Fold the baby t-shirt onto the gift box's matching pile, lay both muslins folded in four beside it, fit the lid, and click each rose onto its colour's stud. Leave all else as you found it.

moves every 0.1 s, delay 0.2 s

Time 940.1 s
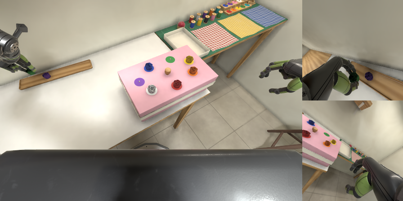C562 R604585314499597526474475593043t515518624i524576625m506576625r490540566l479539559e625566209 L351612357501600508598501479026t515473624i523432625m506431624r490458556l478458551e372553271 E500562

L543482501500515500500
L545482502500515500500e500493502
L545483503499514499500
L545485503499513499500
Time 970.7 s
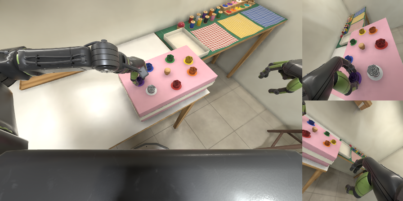C562 R604586314499596526474475593043t515518624i524576625m506576625r490540566l479539559e624566209 L487604333504600498453500412025t515474624i524435625m506432625r490457556l478458551e397556303 E500562

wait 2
L499500500
L498500499
L498499499
L498498499
hold
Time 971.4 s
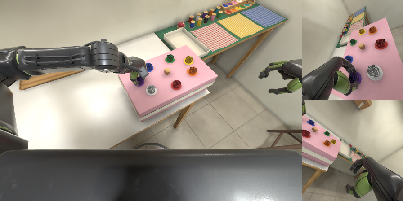C562 R604586314499597526474475593043t515518624i524576625m506576625r490540566l479539559e624566208 L487604332504600497453499412025t515474624i524435625m506432625r490457556l478458551e397556303 E500562

hold
hold
L500498500
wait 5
L499499499
L500500499t502479494i499509498m500511497
Lt500493498i500503499m500504499
L499500499t500501500i500499500m500499500
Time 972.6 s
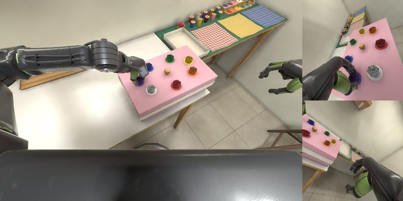C562 R604586314499597526474475593043t515518624i524576625m506576625r490540566l479539559e624566208 L487604332503600497453499412025t515474624i524435625m506432625r490457556l478458551e397556303 E500562

Lt500503500i499497500m500497500
Lt500505500i499495500m500495500
hold
Lm500499500
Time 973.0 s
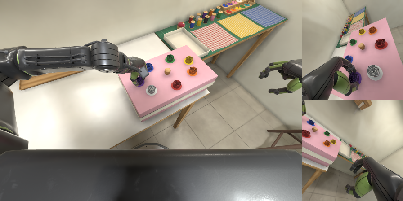C562 R604586314499597526474475593043t515518624i524576625m506576625r490540566l479539559e624566208 L488604332504600497453499412030t515476624i524433625m506430625r490457556l478458551e397556303 E500562

Li500498500r500501502l500501501
Lr500502506l501502505
Li500498500r500501504l500501504
Lr501503504l500501503
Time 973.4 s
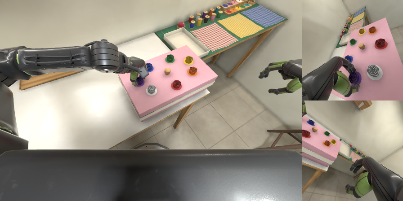C562 R604586314499597526474475593043t515518624i524576625m506576625r490540566l479539559e624566208 L488604332504600497453499412037t515480624i523429625m506427625r490457556l478459551e397556303 E500562

Lr500502504l501502503
hold
L499498500r500500502l501501502
L499496500r500499502l500500501
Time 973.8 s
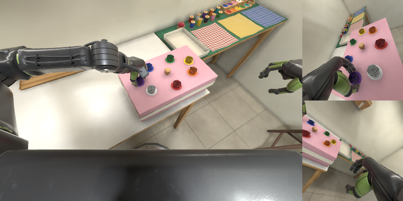C562 R604586314499597526474475593043t515518624i524576625m506576625r490540566l479539559e624566208 L488604332503600497453499412038t515480624i523427625m506427625r490461562l478461556e397556303 E500562

L499493500l500499501
L500490499
L500487499m500499500l500499501
L499483499
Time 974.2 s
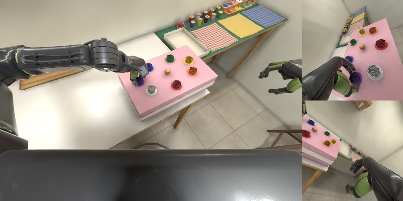C562 R604586314499597526474475593043t515518624i524576625m506576625r490540566l479539559e624566208 L487603332503600497453499412038t515480624i523427625m506427625r490460565l479462558e397555303 E500562

L497481499t500506500i500493500m500493500
L493480499t500507500
L488481498
L479485497t500507500i500494500m500494500
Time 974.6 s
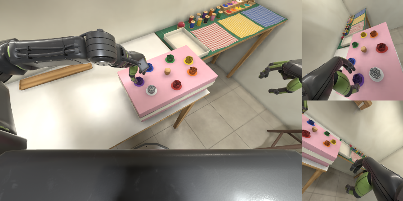C562 R604586314499597526474475593043t515518624i524576625m506576625r490540566l479539559e624566208 L487596332503600497453499412041t515481624i523425625m506425625r490460566l478461559e397552303 E500562

L472490496500501500500
L467495495500503500500t500506500i500494500m500494500
L465497496501505500500m500496500e472496469
L462498496501505501500t500504500i500496500m500496500
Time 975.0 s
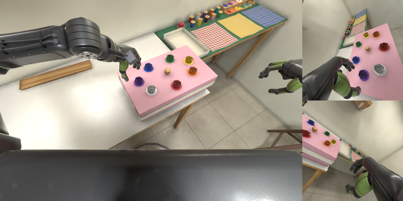C562 R604586314499597526474475593043t515518624i524576625m506576625r490540566l479539559e624566208 L479590331503600497453499412058t515490624i523417625m506417625r490460566l478461559e389549297 E500562

L459499496501505501500t500504500i500496500m500496500
L458500495501506501500t500504500m500496500
L459500495501505501500t500503500i500497500
L461501495500504501500
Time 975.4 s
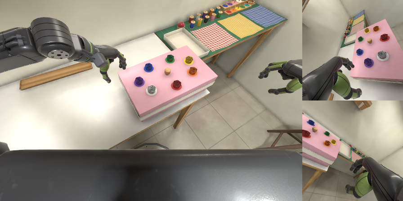C562 R604586314499597526474475593043t515518624i524576625m506576625r490540566l479539559e625566208 L466589330502600499447500415067t515494624i523412625m506412625r490460566l478461559e377548282 E500562

L464501496500503501500
L466501496
L469501496500500500500
L472501496
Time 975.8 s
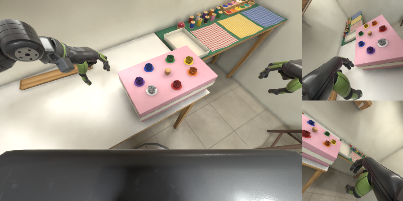C562 R604586314499597526474475593043t515518624i524576625m506576625r490540566l479539559e625566209 L447590328500600500441500419074t515498624i524409625m506409625r490460566l478461559e369548265 E500562

L475500496
L478500496
L482500497
L485500498
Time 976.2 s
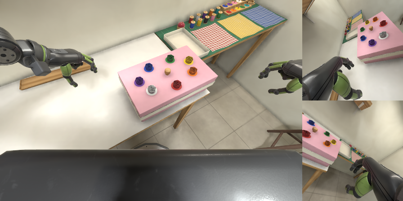C562 R604586314499597526474475593043t515518624i524576625m506576625r490540566l479539559e625566209 L435590326500600500441500419074t515498624i524408625m506409625r490460566l478461559e366547253 E500562

L487500498
L489500498
L492500499
hold
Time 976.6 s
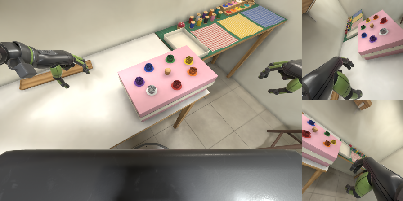C562 R604586314499597526474475593043t515518624i524576625m506576625r490540566l479539559e625566209 L428591325500600500441500419074t515498624i524408625m506409625r490460566l478461559e365547247 E500562

hold
hold
hold
hold
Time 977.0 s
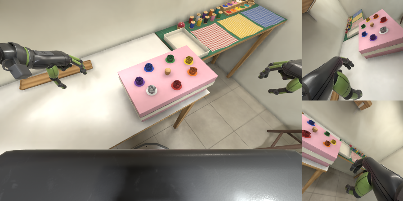C562 R604586314499597526474475593043t515518624i524576625m506576625r490540566l479539559e625566209 L426591325500600500441500419074t515498624i524408625m506409625r490460566l478461559e365547245 E500562

L500500501
hold
hold
hold
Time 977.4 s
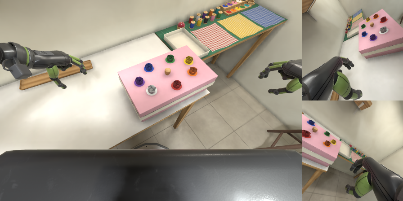C562 R604586314499597526474475593043t515518624i524576625m506576625r490540566l479539559e625566209 L426591325500600500441500419074t515498624i524408625m506409625r490460566l478461559e365547246 E500562

hold
hold
hold
hold
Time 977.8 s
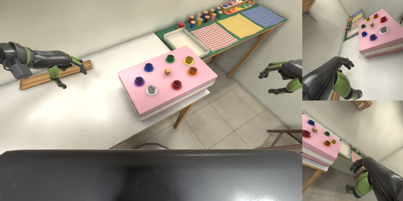C562 R604586314499597526474475593043t515518624i524576625m506576625r490540566l479539559e625566209 L426591325500600500441500419074t515498624i524408625m506409625r490460566l478461559e365547246 E500562

done
